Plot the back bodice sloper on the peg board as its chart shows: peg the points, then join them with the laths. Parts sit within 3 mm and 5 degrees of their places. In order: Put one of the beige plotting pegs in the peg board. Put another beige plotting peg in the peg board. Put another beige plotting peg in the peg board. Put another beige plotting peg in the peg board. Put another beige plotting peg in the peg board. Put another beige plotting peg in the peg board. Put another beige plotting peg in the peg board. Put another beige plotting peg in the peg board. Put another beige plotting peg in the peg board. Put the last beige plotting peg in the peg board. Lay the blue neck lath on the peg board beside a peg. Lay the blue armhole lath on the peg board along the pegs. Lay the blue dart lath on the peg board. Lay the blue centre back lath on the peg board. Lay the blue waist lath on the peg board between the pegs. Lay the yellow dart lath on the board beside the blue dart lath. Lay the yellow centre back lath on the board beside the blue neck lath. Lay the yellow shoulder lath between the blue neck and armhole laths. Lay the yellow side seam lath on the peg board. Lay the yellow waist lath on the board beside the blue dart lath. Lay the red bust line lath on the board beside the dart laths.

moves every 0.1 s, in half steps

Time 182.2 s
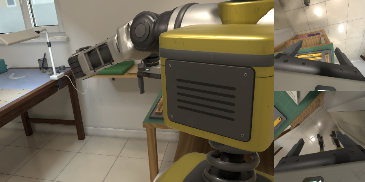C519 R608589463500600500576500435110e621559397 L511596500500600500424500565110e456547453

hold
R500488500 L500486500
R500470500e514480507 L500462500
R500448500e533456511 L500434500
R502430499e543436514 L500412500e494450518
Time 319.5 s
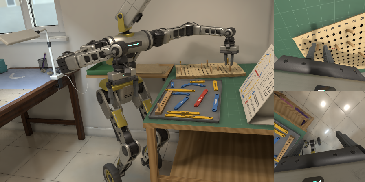C519 R480602510500600500418500443110e417564541 L644621680500600500421500561026e586562722

L428496427500494500500
L426500424500494500500
L426500424500494500500
L426500424498494501500
L426500424498494501500
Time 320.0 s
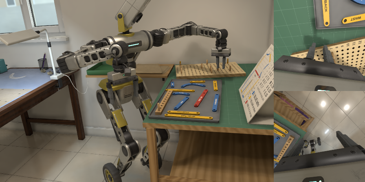C519 R480602510500600500418500443110e417564541 L624621659501600500417500556026e586562720

L426502424
L426502424498496501500
L424500425500494503500
L424500422501492502500
L426500424500494500500
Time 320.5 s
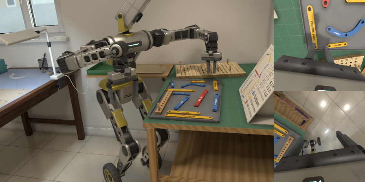C519 R480602510500600500418500443110e417564541 L604621638500600501414500552026e594567709

L426500424500494500500e529518429
L426500424498494501500
L426500424498494501500
L424500425500494500500
L426498424500494500500
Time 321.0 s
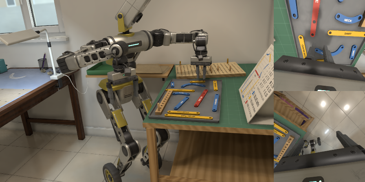C519 R480602510500600500418500443110e417564541 L583621617500600500412500547026e600573686

L426500424500494500500
L426502424500494500500
L426500424498494501500
L426500424498494501500
L426500424500494500500e472504401
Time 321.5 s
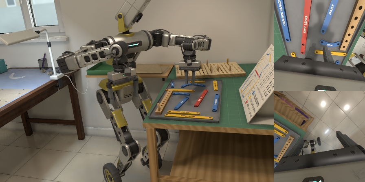C519 R480602510500600500418500443110e417564541 L563621595500600500409500541026e598578657

L424500425500494500500e465496402
L424500425e457500408
L426500424497496500500
L426500424497494500500
L427500426498494501500
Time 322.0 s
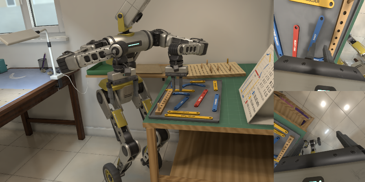C519 R480602510500600500418500443110e417564541 L542621574500600500407500537026e585578631

L427500426500494500500
L428500427500494500500
L435500435497494500500
L444500443497496500500
L453500451498498501500
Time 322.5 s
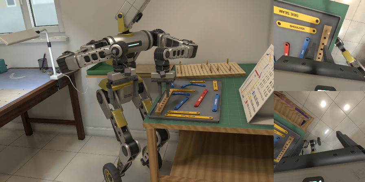C519 R480602510500600500418500443110e417564541 L524621556500600501405500532026e566575613

L460500458498498501500
L471504469
L480506480499498498500
L492506491
L497502497
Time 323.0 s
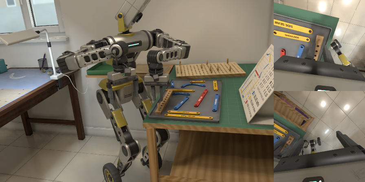C519 R480602510500600500418500443110e417564541 L517622548500600500405500530026e556574608

hold
hold
hold
L500520500
L500540500
L500546500
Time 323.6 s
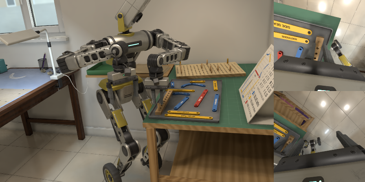C519 R480602510500600500418500443110e417564541 L517627548500600500405500530026e556576608

L502540499
L500524500498500501500
hold
hold
L500500500500500500474
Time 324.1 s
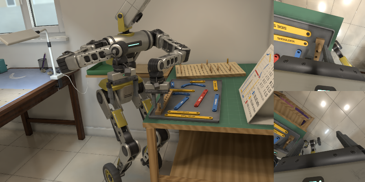C519 R480602510500600500418500443110e417564541 L517632548500600500405500530026e556579609

hold
hold
hold
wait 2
L500474500
L501446502
